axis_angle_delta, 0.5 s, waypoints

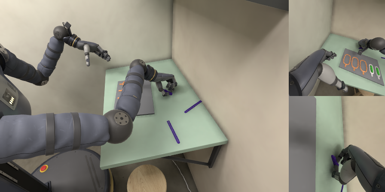R 693 -82 2, 16 -56 -81, 96 27 0, 3, tips 17 32 107, 18 56 109, 6 44 74, -10 40 66, -21 39 60. L 457 231 143, 3 -69 -72, -99 -14 9, 96, tips 15 12 123, 21 -106 124, 4 -106 125, -13 -107 122, -28 -104 102. Base. Camera 324 -533 491, 34 69 -65, 86 -51 -10

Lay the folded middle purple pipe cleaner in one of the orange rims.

right position: -0.2 0.5 2.0; rotation: -0.21 -0.11 0.97 2.0; gripper: 0.0; thumb: 0.1 0.2 -0.1; index: 0.1 -0.4 -0.2; middle: 0.0 0.0 -0.2; ring: 0.0 0.1 -0.2; little: 0.0 0.0 -0.2
left position: 0.0 0.0 0.0
base: 0.0 0.0 0.0
